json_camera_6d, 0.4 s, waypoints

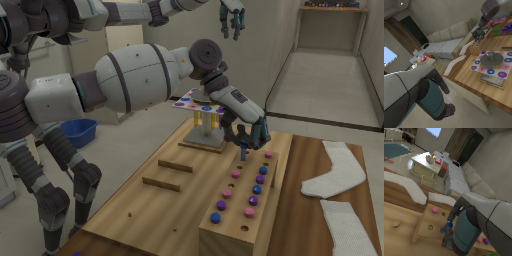R 137 52 788, 4 90 44, 80 24 -55, 6, tips 24 38 133, 27 74 135, 9 54 84. L 163 -389 1254, 1 89 45, -63 -34 70, 17, tips 22 -32 153, 23 -85 155, 9 -54 93. Base. Camera 571, -1 -89 -45
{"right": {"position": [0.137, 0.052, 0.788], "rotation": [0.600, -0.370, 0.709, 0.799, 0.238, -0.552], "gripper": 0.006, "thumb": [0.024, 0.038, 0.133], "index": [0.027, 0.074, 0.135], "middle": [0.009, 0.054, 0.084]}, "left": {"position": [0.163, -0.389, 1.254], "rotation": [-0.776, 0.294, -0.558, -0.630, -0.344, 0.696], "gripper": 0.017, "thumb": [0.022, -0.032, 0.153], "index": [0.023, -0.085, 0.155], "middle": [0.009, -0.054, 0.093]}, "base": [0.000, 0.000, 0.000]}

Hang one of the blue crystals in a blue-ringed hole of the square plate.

{"right": {"position": [0.120, -0.037, 0.793], "rotation": [0.448, -0.412, 0.793, 0.893, 0.166, -0.418], "gripper": 0.000, "thumb": [0.024, 0.045, 0.131], "index": [0.028, 0.068, 0.133], "middle": [0.009, 0.055, 0.079]}, "left": {"position": [0.163, -0.389, 1.254], "rotation": [-0.776, 0.294, -0.557, -0.630, -0.344, 0.696], "gripper": 0.017, "thumb": [0.022, -0.032, 0.153], "index": [0.023, -0.085, 0.155], "middle": [0.009, -0.054, 0.093]}, "base": [0.000, 0.000, 0.000]}
